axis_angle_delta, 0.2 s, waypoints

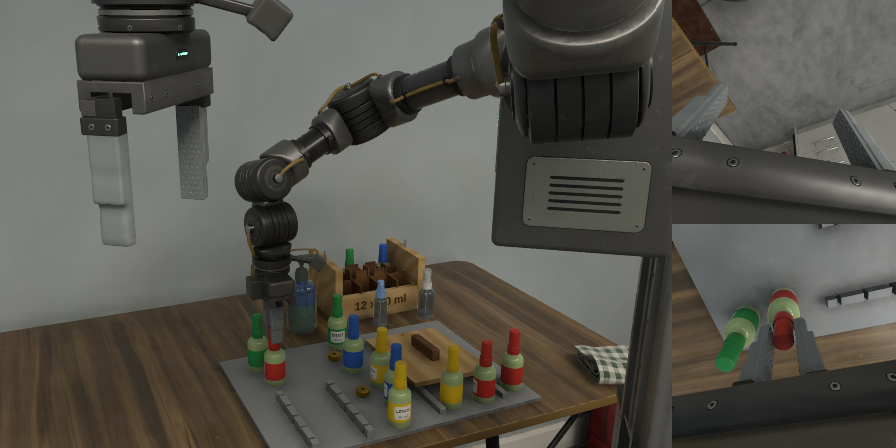R 513 -242 860, 0 0 -100, -61 80 0, 22. L 368 445 1300, 0 0 -100, 0 100 0, 110. Base. Camera 127 914 1441, 22 -93 -29, -97 -23 0

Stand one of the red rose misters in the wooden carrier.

right position: 0.0 0.0 0.0; gripper: 1.5
base: 0.0 0.0 0.0
